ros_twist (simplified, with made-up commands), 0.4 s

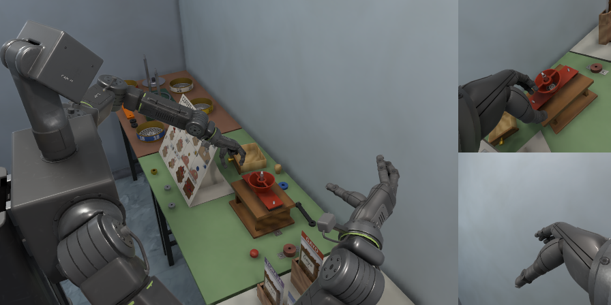R 523 -287 620, 26 96 -6, 89 -21 41, 81, tips 13 -10 103, 18 89 104, 3 90 105, -11 90 102, -24 88 86. L 550 326 232, 3 -16 -99, -98 17 -6, 44, tips 12 -12 104, 20 -68 105, 5 -68 105, -8 -34 55, -18 -33 50. Base. Camera 111 -697 1058, 31 76 -57, 91 -41 -5

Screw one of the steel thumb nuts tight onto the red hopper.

right_twist: {linear: {x: 0.000, y: 0.000, z: 0.000}, angular: {x: 0.00, y: 0.00, z: 0.00}}
right_gripper: {position: 0.081}
right_thumb: {thumb_x: 0.000, thumb_y: 0.000, thumb_z: 0.000}
right_index: {index_x: 0.000, index_y: 0.000, index_z: 0.000}
right_middle: {middle_x: 0.000, middle_y: 0.000, middle_z: 0.000}
right_ring: {ring_x: 0.000, ring_y: 0.000, ring_z: 0.000}
right_little: {little_x: 0.000, little_y: 0.000, little_z: 0.000}
left_twist: {linear: {x: -0.177, y: 0.068, z: -0.115}, angular: {x: 0.34, y: -0.07, z: -0.26}}
left_gripper: {position: 0.037}
left_thumb: {thumb_x: 0.000, thumb_y: -0.007, thumb_z: 0.000}
left_index: {index_x: 0.000, index_y: 0.003, index_z: 0.000}
left_middle: {middle_x: 0.000, middle_y: 0.006, middle_z: 0.000}
left_ring: {ring_x: 0.000, ring_y: 0.000, ring_z: 0.000}
left_little: {little_x: 0.000, little_y: 0.000, little_z: 0.000}
cmd_vel: {linear: {x: 0.000, y: 0.000}, angular: {z: 0.000}}
